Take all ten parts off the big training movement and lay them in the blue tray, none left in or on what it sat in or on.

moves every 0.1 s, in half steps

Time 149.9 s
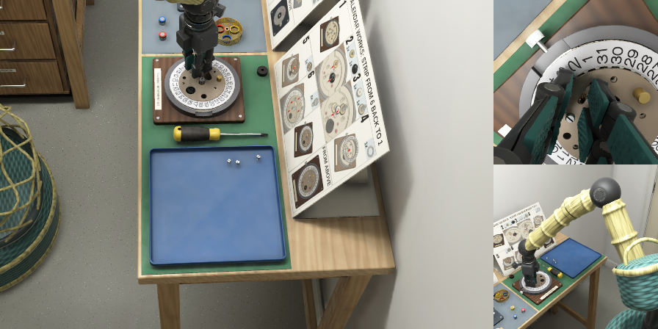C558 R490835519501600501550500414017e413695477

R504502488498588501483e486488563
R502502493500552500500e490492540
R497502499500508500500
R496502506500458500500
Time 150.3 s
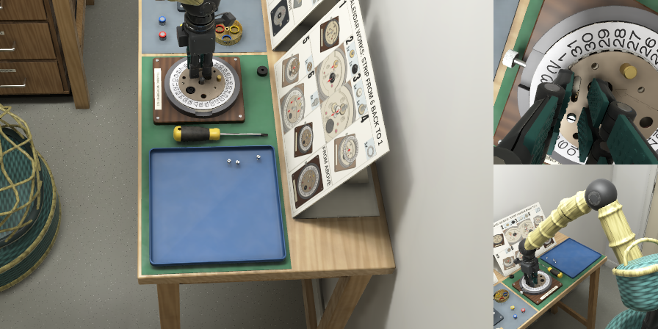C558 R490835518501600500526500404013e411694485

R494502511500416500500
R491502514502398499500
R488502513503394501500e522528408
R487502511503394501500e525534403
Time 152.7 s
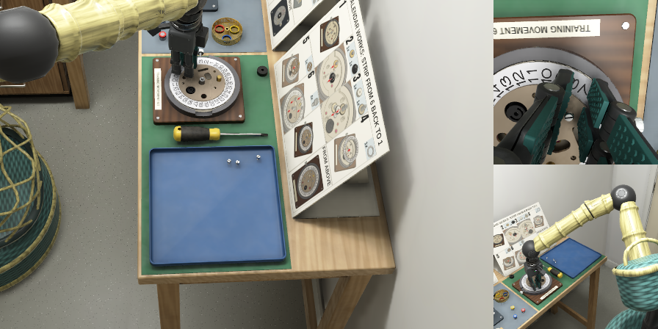C558 R482834519499600501534500594017e423720431

R507498512498598501500e492460550
R509500512500598500500
R509500512500596500500
R510500509498596501500
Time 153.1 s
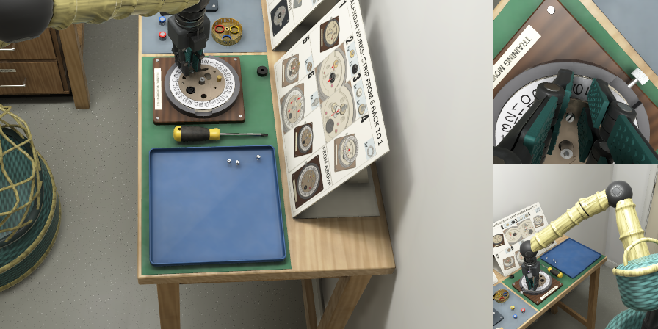C558 R484834521499600502589500545017e421711443

R515498505497598499500
R516498502499598498500e483462567
R513498501500598500500e484466564
R514500497498596501500e484468570
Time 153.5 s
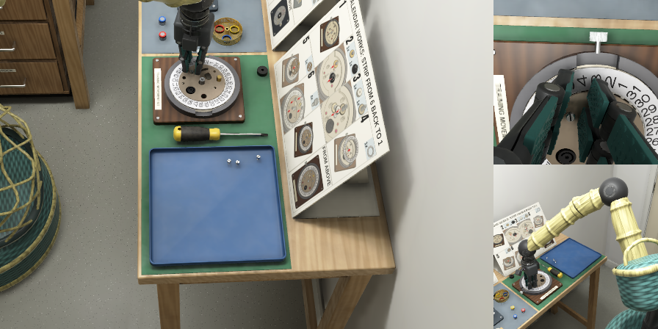C558 R487834521500600502596501472017e417702458

R513500495497596499500
R510502494499596498500
R509502490500596500500
R508504486498598501500
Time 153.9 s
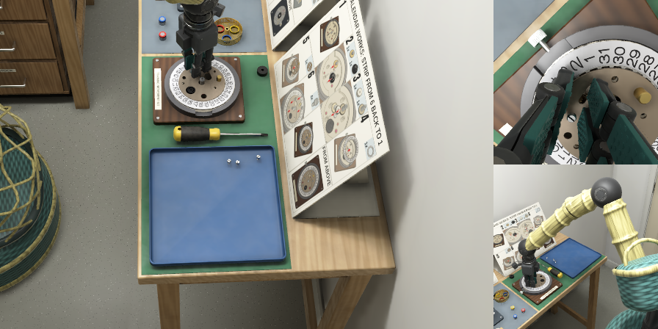C558 R490835519501600501551501414017e413696475

R506502487498590501483
R502502495500552500500
hold
hold
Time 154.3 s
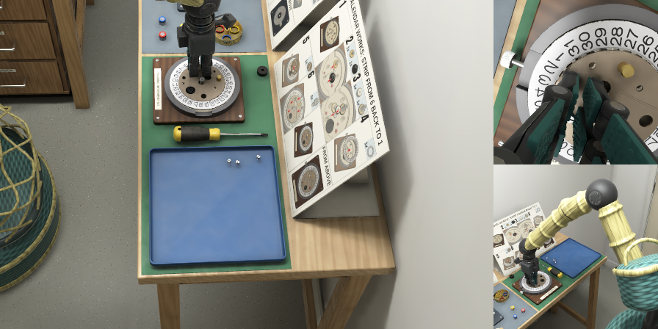C558 R491835518501600501520501402008e411694484

hold
R497500508499456498500
R492500514500412500500e518516429
R491500514503396501500e523524410
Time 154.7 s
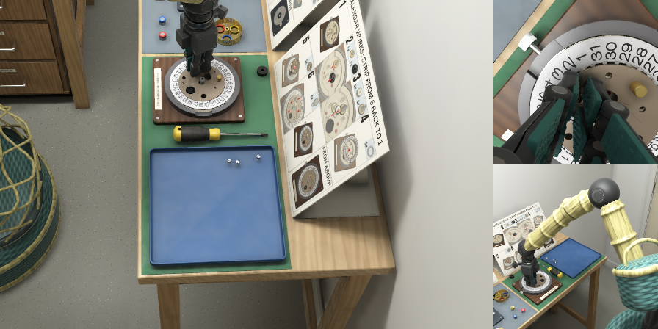C558 R490835520501600500559499419008e412695478

R488500513503394501500e524530405
R485500510503394501500e524534405
R484500508503394503500
R482500505503394503500
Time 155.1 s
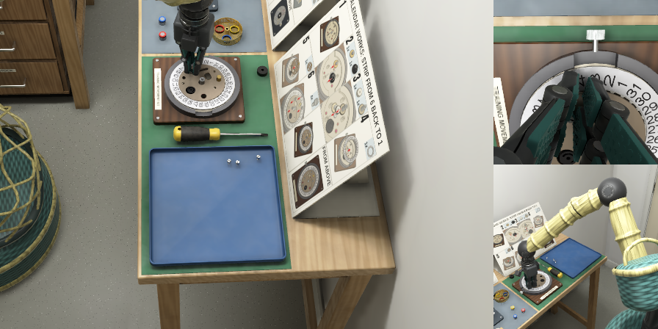C558 R487835521501600500599499487008e417701460

R484500502503394503500
R484500498503396503500
R485500495503396501500
R486500492503396501500e517554423
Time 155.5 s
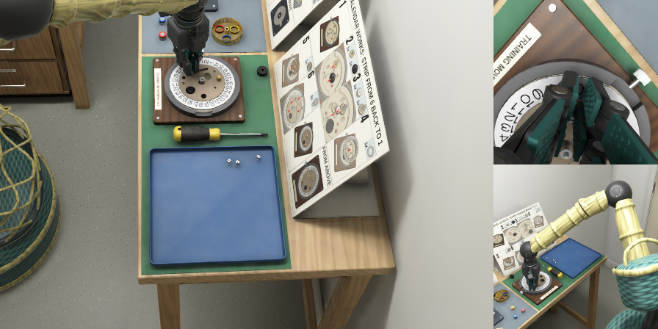C558 R483835520500600501578500563008e421710444

R489500489503396501500
R491500488503394501500
R495500487501394502500
R497500486501396502500e512552448
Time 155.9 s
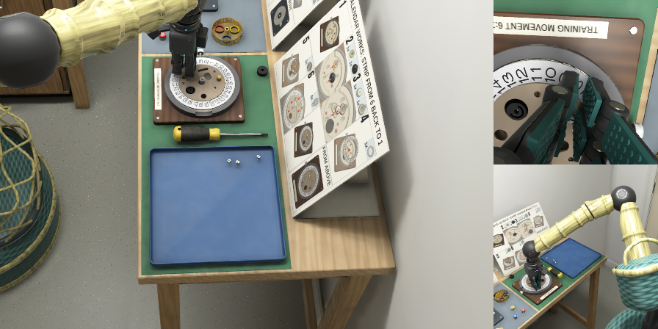C558 R482835517499600500508500600008e424722429

R501500487500400500500e510548453
R501500491500426500500
R502500495500458500510
R500498500500480500506
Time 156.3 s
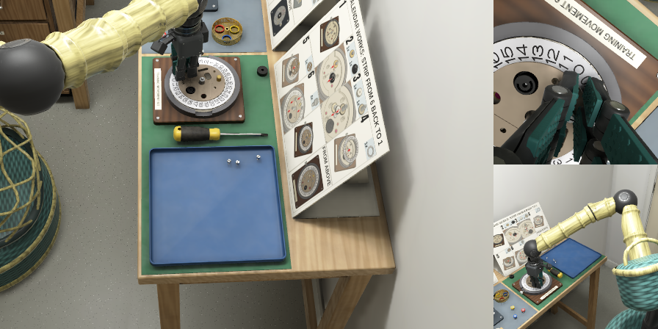C558 R482835515499600499461500592014e425729422

hold
hold
hold
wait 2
R498498507500540500500
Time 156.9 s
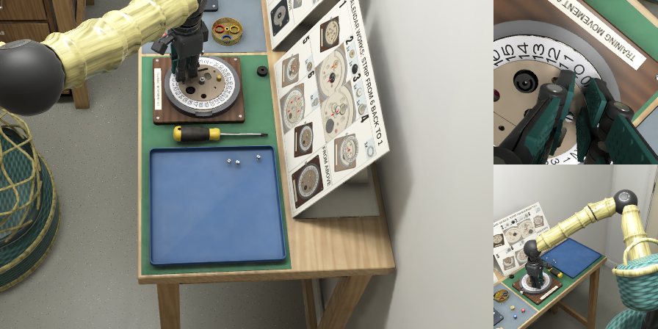C558 R482835515499600499460500592014e425729422

R498496511500578500503e494468528
R499494515498592501500e492462535
R500496517500596500500e492460541
R504500516500598500500e490456547
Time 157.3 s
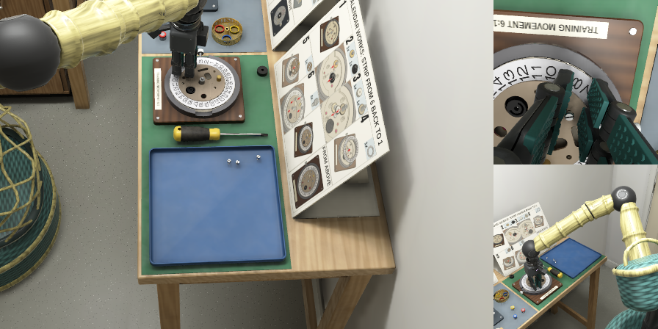C558 R482834518499600501525500597017e423721430

R507500512498598501500e490456553
R509500512498598501500e489456556
R511498511499596498500e485456557
R511498506499596498500
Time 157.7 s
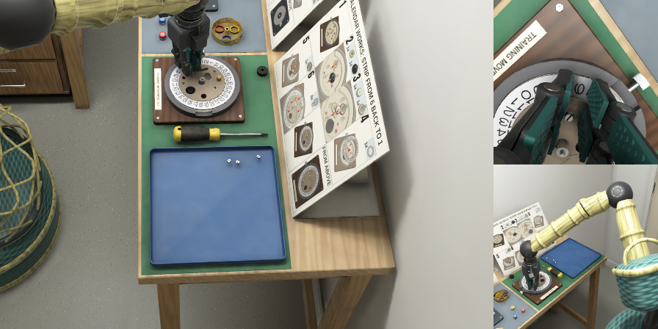C558 R484834521499600501585500553017e421711442

R512498504500598500500
R514500503500598500500
R515500501498598501500
R514498497498596501500
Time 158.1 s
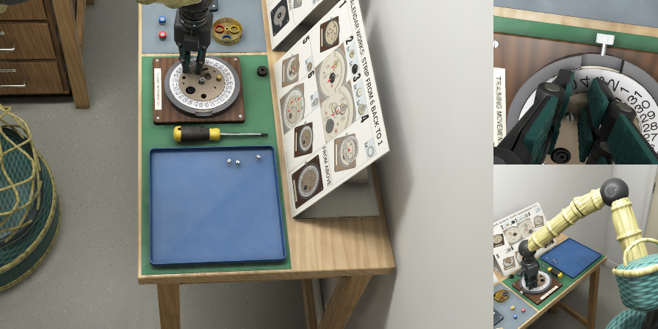C558 R487834521500600502598500481017e417702458

R511500496498596501500e483470568
R512502493499596498500e484474570
R512504491499596498500e482476576
R506502489498598501500e483478577
